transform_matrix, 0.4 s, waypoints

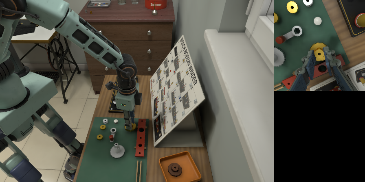R 465 181 846, -1 0 -100, -19 98 0, 22. Base. Camera 766 -279 1512, -37 65 -67, 89 46 -4
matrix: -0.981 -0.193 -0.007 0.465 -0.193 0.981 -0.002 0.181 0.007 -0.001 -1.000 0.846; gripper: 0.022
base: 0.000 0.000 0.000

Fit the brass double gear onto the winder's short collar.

matrix: -0.977 0.212 -0.005 0.443 0.212 0.977 0.003 0.213 0.005 0.002 -1.000 0.904; gripper: 0.000
